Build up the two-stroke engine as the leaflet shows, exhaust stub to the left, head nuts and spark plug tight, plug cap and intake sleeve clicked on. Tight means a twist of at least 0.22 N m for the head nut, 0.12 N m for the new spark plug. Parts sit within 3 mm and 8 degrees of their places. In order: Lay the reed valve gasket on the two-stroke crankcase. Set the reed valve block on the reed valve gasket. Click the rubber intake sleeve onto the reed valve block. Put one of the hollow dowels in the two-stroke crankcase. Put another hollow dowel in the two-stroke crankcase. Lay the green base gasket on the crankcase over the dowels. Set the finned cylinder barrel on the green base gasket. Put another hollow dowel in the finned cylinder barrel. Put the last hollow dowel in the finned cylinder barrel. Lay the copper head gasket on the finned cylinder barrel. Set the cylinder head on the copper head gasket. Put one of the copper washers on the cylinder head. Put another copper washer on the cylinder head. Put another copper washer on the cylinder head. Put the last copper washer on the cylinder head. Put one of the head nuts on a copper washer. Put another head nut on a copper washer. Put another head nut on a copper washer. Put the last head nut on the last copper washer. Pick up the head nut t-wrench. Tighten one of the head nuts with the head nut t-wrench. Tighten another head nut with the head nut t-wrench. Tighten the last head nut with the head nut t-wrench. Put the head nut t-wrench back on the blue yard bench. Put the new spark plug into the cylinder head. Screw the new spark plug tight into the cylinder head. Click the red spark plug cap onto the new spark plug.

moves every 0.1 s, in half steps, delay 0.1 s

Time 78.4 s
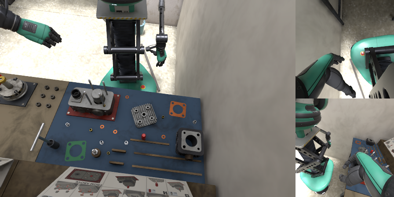C561 R403627389509591540597500478011t515529625i515565626m507544574r490540566l479539560e343584447 L524723457471576557453436561096t515512623i521394624m504394625r487393622l472396602e529632520

hold
hold
hold
hold
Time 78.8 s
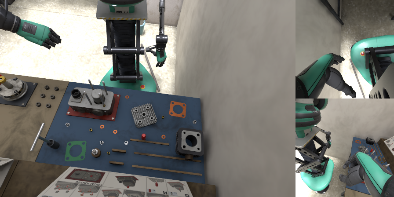C561 R404627387509591541598500478011t515529625i515565626m507544574r490540566l479539560e343584446 L524723456470576558453436560096t515512623i521394624m504394625r487393622l472396602e529632519

hold
hold
R500484498500504500500
R500468498500510500500
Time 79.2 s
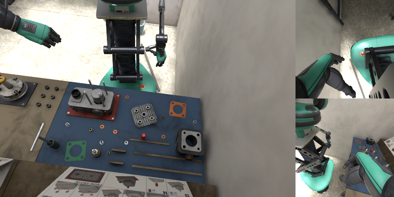C561 R404627387509591541597500478011t515529625i515565626m507544574r490540566l479539560e343583447 L524723456470576558453436560096t515512623i521394624m504394625r487393622l472396602e529632519

R503470488500518500500
R511486473500524500500
R518510452500530500500
R524530435500538500500
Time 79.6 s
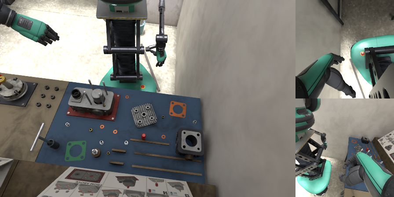C561 R405622383515591539593500464011t515529625i515565626m507544574r490540566l479539560e343583446 L524723456470576558453436560096t515512623i521394624m504394625r487393622l472396602e529632519

R532548419500548500500
R538556408500556500500
R541560400498560500500
R543560399498562502500
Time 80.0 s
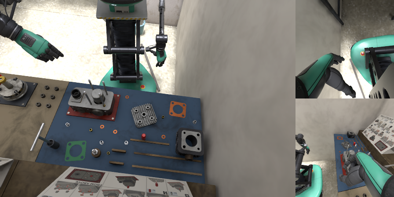C561 R413632365528590533575501433011t515529625i515565626m507544574r490540566l479539560e345586438 L524723456470576558453436560096t515512623i521394624m504394625r487393622l472396602e529632519

R543562399498562502500
R543562399498562500500e526510439
R543562399498562500500
R543558399496562501500
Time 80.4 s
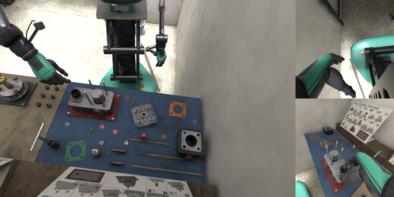C561 R422645343539590518539502408011t515529625i515565626m507544574r490540566l479539560e350588425 L524723456470576558453436560096t515512623i521394624m504394625r487393622l472396602e529632519

R543560399496562501500
R545560399498562502500
R542558405498558502500
R539554412498554502500
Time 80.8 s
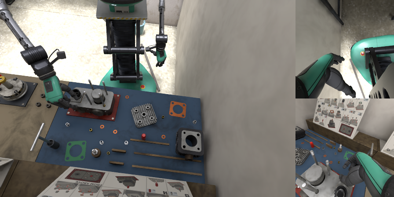C561 R432658321543590500496502400011t515529625i515565626m507544574r490540566l479539560e363594409 L524723456470576558453436560096t515512623i521394624m504394625r487393622l472396602e529632519

R531550431496546501500
R522548454496536501500
R511542477498524502500e537524478
R503534490498514502500e522514489
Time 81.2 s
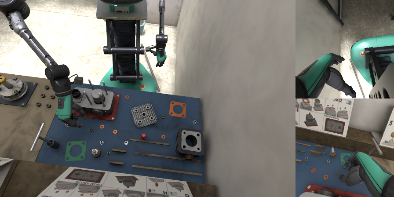C561 R437668308540590487467501406011t515529625i515565626m507544574r490540566l479539560e375601400 L524723456470576558453436560096t515512623i521394624m504394625r487393622l472396602e529632519

R498520498
R500508502500502500500
R500500500
hold
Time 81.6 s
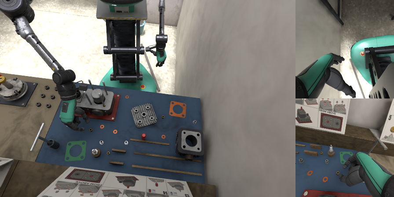C561 R438672307540591485463500407011t515529625i515565626m507544574r490540566l479539560e376602400 L524723456470576558453436560096t515512623i521394624m504394625r487393622l472396602e529632519

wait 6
R498498502
hold
hold
hold
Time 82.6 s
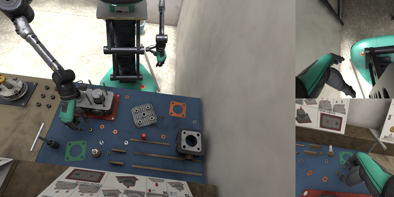C561 R437672307540591485463500407011t515529625i515565626m507544574r490540566l479539560e375602400 L524723456470576558453436560096t515512623i521394624m504394625r487393622l472396602e529632519

R511510495
R517524492
R519534492
R517538494
